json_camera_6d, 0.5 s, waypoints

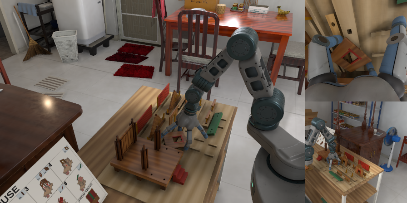R 148 178 1200, -12 82 56, 14 58 -80, 105, tips 0 -62 157, 117 0 144, 0 62 157, -116 0 145. Base. Camera 870, -2 -82 -57
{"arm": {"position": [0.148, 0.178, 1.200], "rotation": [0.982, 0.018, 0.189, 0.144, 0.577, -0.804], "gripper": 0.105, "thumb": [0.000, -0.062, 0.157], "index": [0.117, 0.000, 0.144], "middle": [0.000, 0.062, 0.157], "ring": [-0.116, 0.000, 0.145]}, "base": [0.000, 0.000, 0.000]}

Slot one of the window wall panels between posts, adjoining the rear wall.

{"arm": {"position": [0.148, 0.158, 1.186], "rotation": [0.982, 0.018, 0.187, 0.144, 0.569, -0.809], "gripper": 0.090, "thumb": [0.000, -0.060, 0.157], "index": [0.116, 0.000, 0.145], "middle": [0.000, 0.058, 0.157], "ring": [-0.116, 0.000, 0.144]}, "base": [0.000, 0.000, 0.000]}
